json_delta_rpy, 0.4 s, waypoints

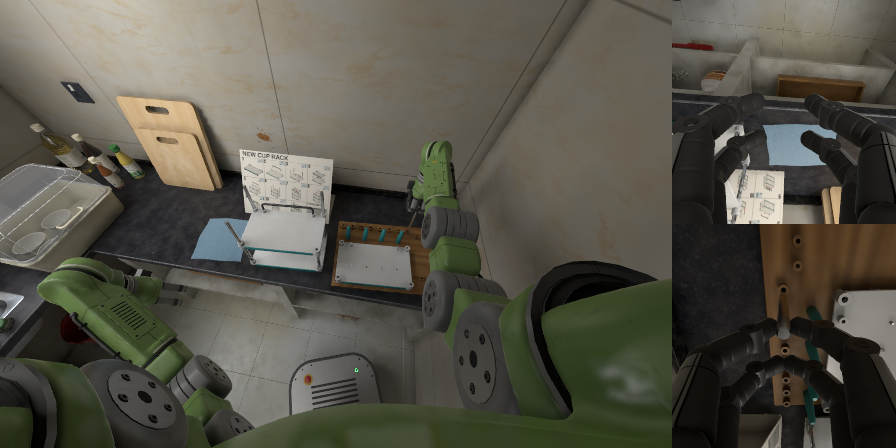R 621 -407 189, -1 0 -100, -96 26 1, 8, tips 18 -12 146, 18 12 146, -18 6 144, -18 -6 144. L 393 436 220, 22 -5 -97, 26 97 1, 32, tips 18 24 147, 18 -24 147, -18 -23 147, -18 24 146. Base. Camera 106 -12 879, 57 -9 -82, -16 -99 0

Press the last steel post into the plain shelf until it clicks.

{"right": {"position": {"x": 0.4, "y": -0.1, "z": 11.1}, "grip": 0.00, "thumb": {"thumb_x": 0.0, "thumb_y": 6.4, "thumb_z": -2.8}, "index": {"index_x": 0.0, "index_y": -9.9, "index_z": -4.0}, "middle": {"middle_x": 0.0, "middle_y": -4.4, "middle_z": -2.0}, "ring": {"ring_x": 0.0, "ring_y": 4.1, "ring_z": -1.9}}, "left": {"position": {"x": -0.1, "y": 0.2, "z": 11.2}, "rotation": {"roll": -0.1, "pitch": 0.0, "yaw": 0.0}, "index": {"index_x": 0.0, "index_y": 0.1, "index_z": 0.1}, "middle": {"middle_x": 0.0, "middle_y": 0.0, "middle_z": -0.1}, "ring": {"ring_x": 0.0, "ring_y": -0.3, "ring_z": 0.1}}, "base": {"forward": 0.0, "left": -0.2, "turn_left": 0.0}}
